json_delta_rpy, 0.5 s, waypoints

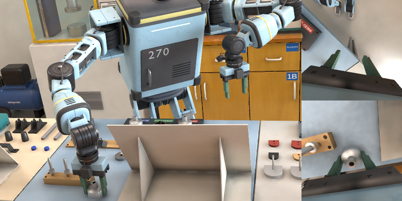R 570 -478 17, -1 0 -100, 56 83 0, 55. L 323 189 111, 0 0 -100, -1 100 0, 68. Base. Camera 1818 -601 862, -88 25 -41, 32 94 -12

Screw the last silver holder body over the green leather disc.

{"right": {"position": {"x": -18.5, "y": 13.3, "z": 54.0}, "rotation": {"roll": 0.0, "pitch": -0.1, "yaw": 5.4}, "grip": 0.41}, "left": {"position": {"x": 0.2, "y": 0.2, "z": 0.0}}, "base": {"forward": 0.1, "left": 0.1, "turn_left": 0.0}}
